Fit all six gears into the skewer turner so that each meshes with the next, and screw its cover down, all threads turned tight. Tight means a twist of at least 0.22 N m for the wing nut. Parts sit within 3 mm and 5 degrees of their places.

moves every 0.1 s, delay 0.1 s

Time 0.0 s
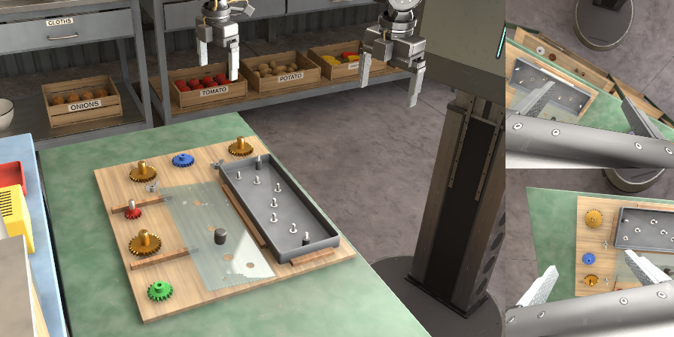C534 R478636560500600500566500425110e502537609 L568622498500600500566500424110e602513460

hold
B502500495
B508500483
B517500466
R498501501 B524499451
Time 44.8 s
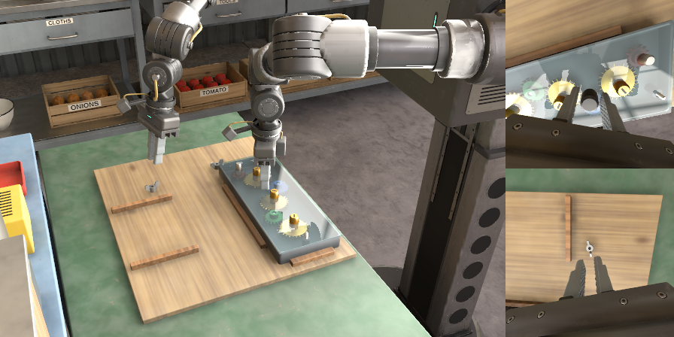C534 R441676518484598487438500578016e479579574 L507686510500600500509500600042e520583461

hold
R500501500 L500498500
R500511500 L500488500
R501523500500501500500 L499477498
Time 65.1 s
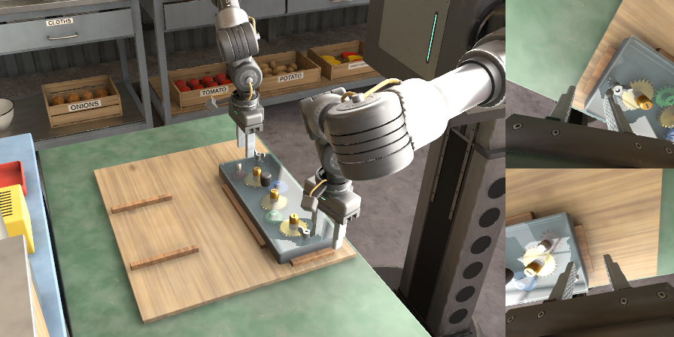C534 R495685547500600500460500592045e480585597 L537685457500600500437500578046e539591402

R527500514 L478500480
R525500508 L478500486
R518499499 L482499496
R513500488 L485500508
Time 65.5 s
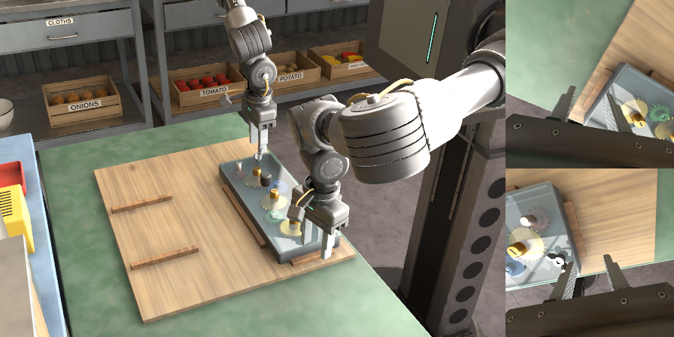C534 R504685550500600500460500592045e480586598 L530685452500600500437500578046e542589399

R510500482 L485500515
R505501481 L490500517
R497500484 L499500516
R483500486 L513500518
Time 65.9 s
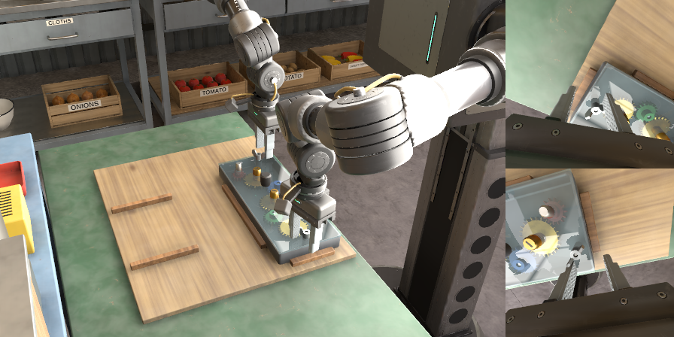C534 R507685544500600500460500592045e479587590 L526685457500600500437500578046e538589404

R473499486e499493498 L523500520
R474499493e500494502 L523500514
R482500501e500497508 L518500504
R488501512e501497515 L516501493
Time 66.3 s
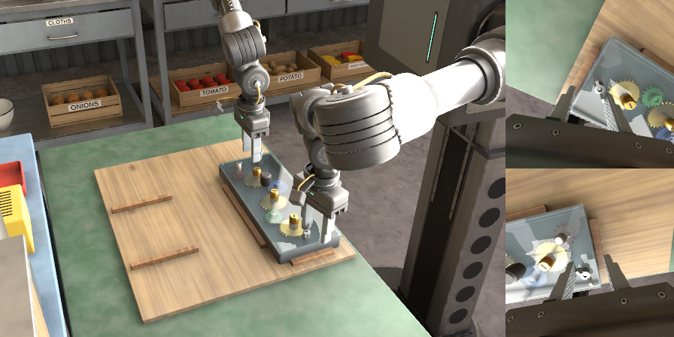C534 R497685540500600500460500591045e479585589 L534685463499600500437500578046e535591408

R490500518e502496519 L514500485
R496500519e502498519 L509500483
R503500516e502500515 L502500484
R516500514 L489500482
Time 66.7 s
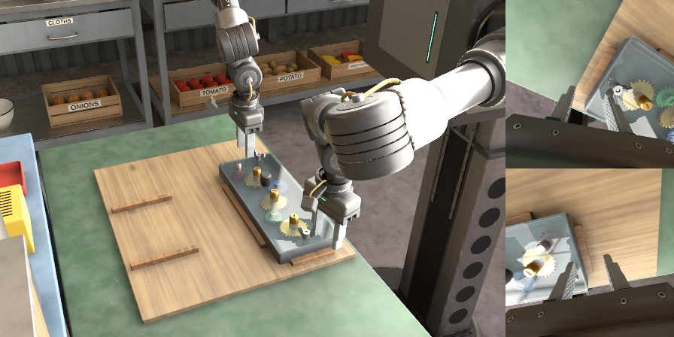C534 R495686546500600500460500592045e480584595 L538685458500600500437500578046e538591404

R527500513 L478500479
R526500508 L477500485
R519500499 L482500496
R512500489 L485500508
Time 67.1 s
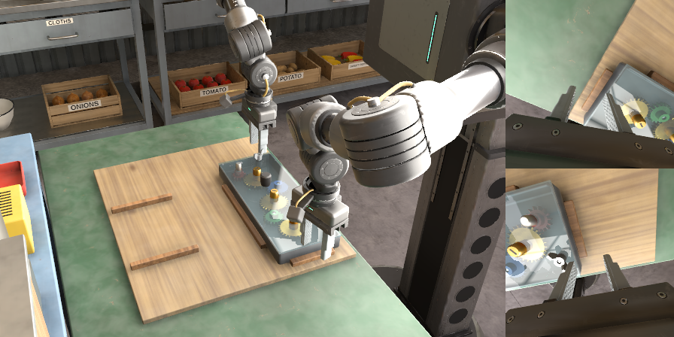C534 R504685550500600500460500592045e480586597 L530685451500600500437500578046e542590398

R510500482 L485500515
R505500482 L490500517
R499500484 L498500515e490499514
R490500488 L507500513e493499509
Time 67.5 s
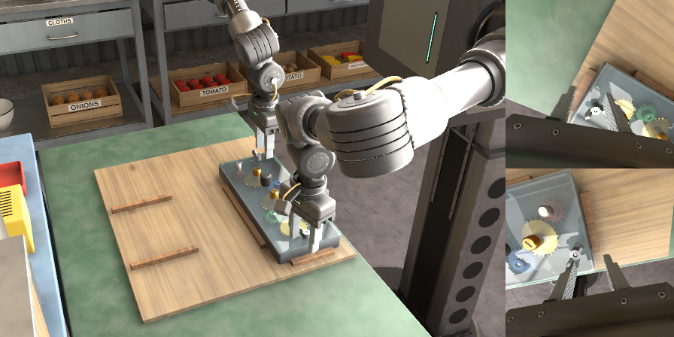C534 R507686544500600500460500592045e479586589 L526686457500600500437500578045e538590404

R486500491 L511500512e495502507
R489500496 L509499508e497502505
Le499501502
hold
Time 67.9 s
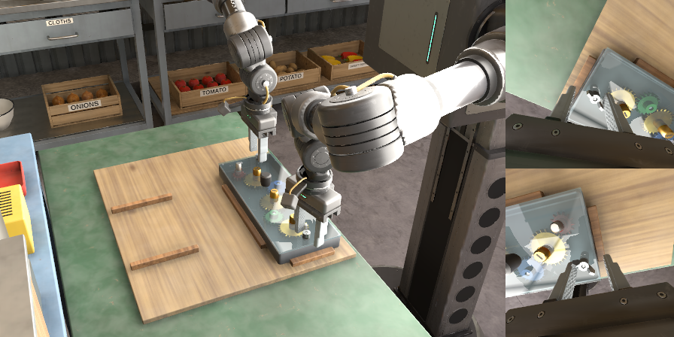C534 R502686541500600500460500592045e479586588 L529685461500600500437500578046e536590407

hold
R502500496 L498501503
R504501492500501500460 L496502506500500499460
R503501493500500500460 L497502505500500500460
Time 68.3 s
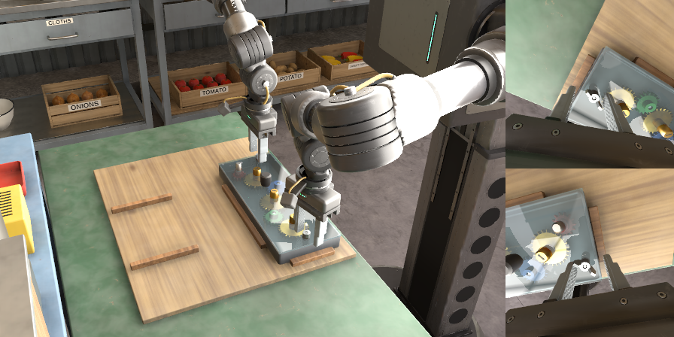C534 R503686540500600500460500592045e479586587 L528686462500600500437500578046e535590408

R501500498500500500460 L499501502500500500460
R500500500500500500468 L500500500500500500465
hold
hold
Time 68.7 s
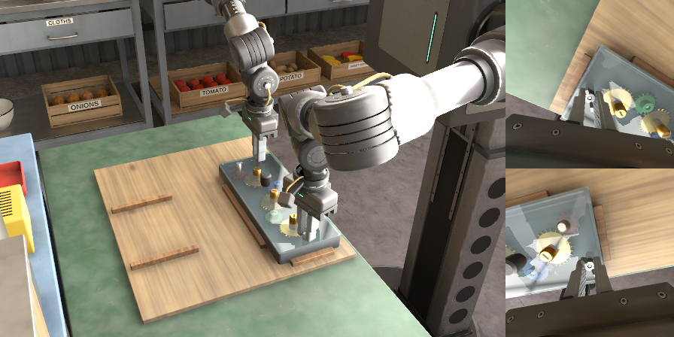C534 R503686538500600500460500592014e479587585 L527686463500600500437500578014e535591409

R500500500500503500500 L501500500500503500500
R500500500500519500500 L501500500500519500500
R500500500500537500500 L501500500500537500500e498494502
R500500500500546500500e500500500 L501500500500547500500
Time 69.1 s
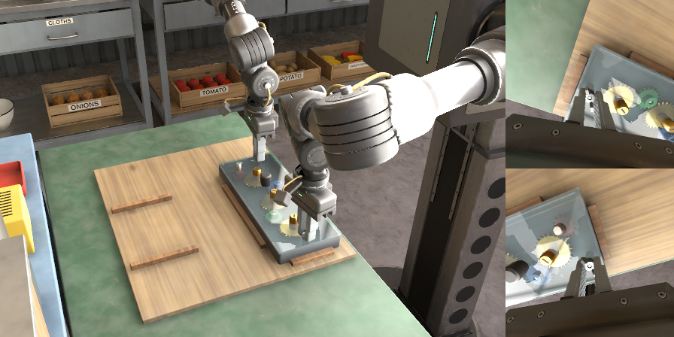C534 R503686538500600500478500597014e479587586 L527686463500600500452500588014e534591409

R500500500500547500500 L501500500500547500500
R500500500500541500500 L501500499500541500500
R500500500500534500500 L501500499500534500500
R500500500500527500500 L501500499500527500500
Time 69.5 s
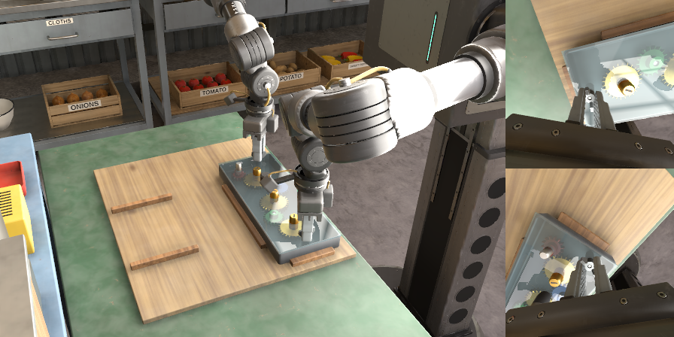C534 R503686538500600500543500590014e479588586 L527686463500600500517500599014e534588410

R500500500500521500500 L501500499500521500500
R500500500500512500500 L501500499500513500500
hold
hold
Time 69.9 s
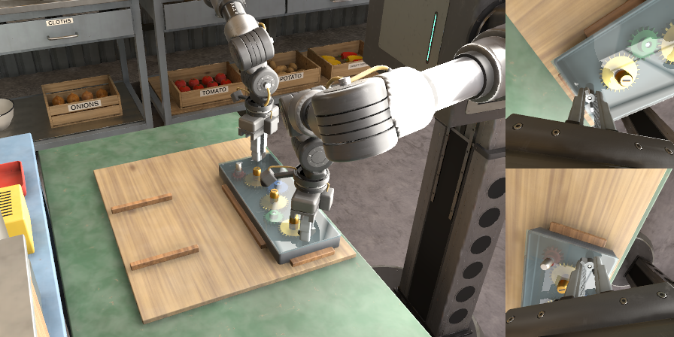C534 R503686538500600500558500582014e479589587 L527686463500600500534500594014e534588410

R500500500500502500531 L501499499500502500531
hold
hold
hold
R501500500 L500500501
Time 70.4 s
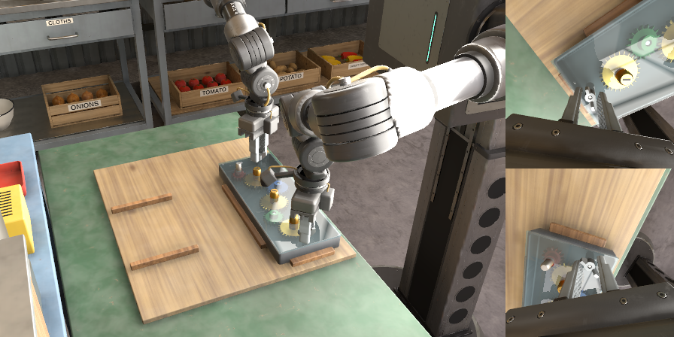C534 R503686538500600500559500581040e479589587 L528686463500600500536500593039e534588409

hold
R500497500 L500498500
R500486500 L500486500
R500473500 L500473500
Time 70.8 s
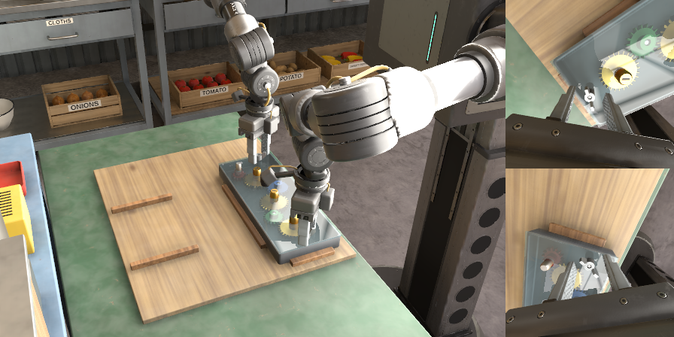C534 R503686538500600500559500580045e479589587 L528686463500600500536500593045e534588410

R501461500 L500461500e501465500
R501455500 L500455500
R500458501e503461503 L500458500
R500467501e504469502 L501467500
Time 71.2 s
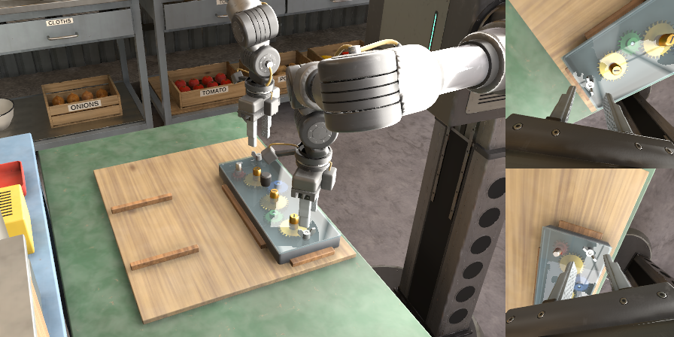C534 R503671538500600500559501580045e479577588 L527671463499600500536500593045e535575409

R500481500e503483501 L500481500
Re501496500
hold
hold
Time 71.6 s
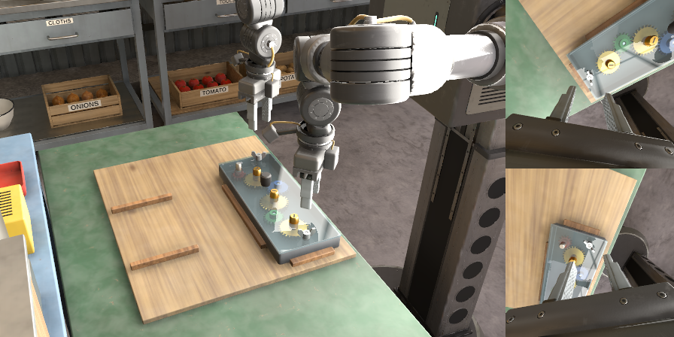C534 R503662539500600500559500580045e480568589 L528662463500600500536500593045e536567408

hold
hold
hold
hold
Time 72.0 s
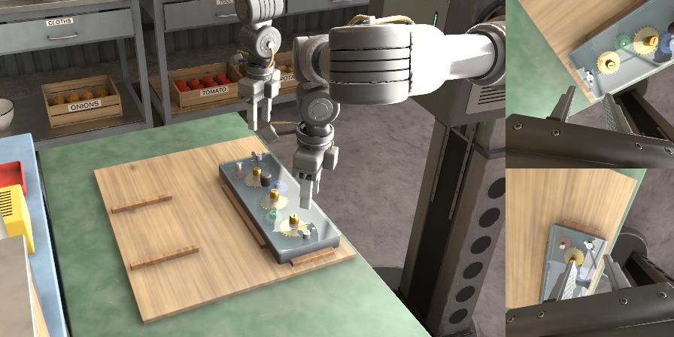C534 R503662539500600500559500580045e480568589 L528662463500600500536500593045e536567408

hold
hold
hold
hold
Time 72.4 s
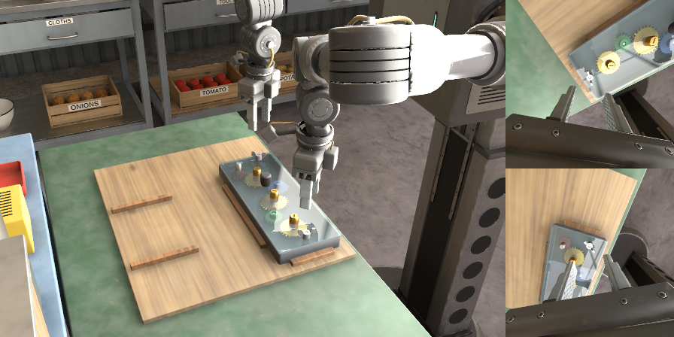C534 R503662539500600500559500580045e480568589 L528662463500600500536500593045e536567408

hold
hold
hold
hold
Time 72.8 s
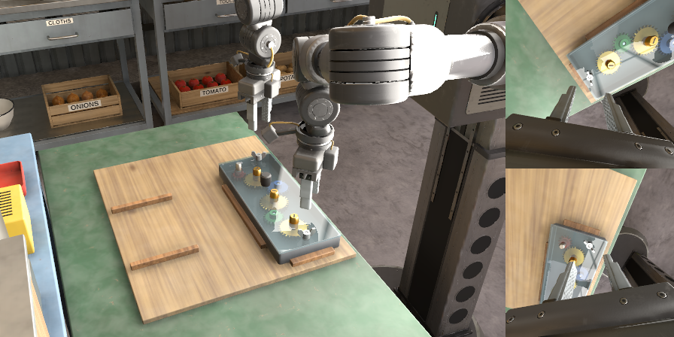C534 R503662539500600500559500580045e480568589 L528662463500600500536500593045e536567408

done
